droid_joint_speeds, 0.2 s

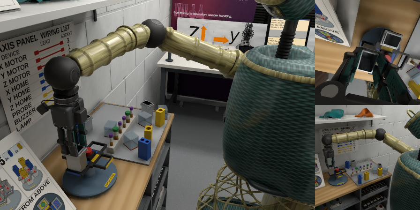R joints 111 -12 83 71 -67 -87 84, 648 392 188, 0 0 -100, -6 -100 0, 36. Torso joints 492. Camera 276 907 653, 20 -86 -48, -97 -24 3

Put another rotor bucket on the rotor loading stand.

[-0.03, 0.01, -0.05, 0.04, -0.01, 0.06, 0.01, 0.77, 0.000]
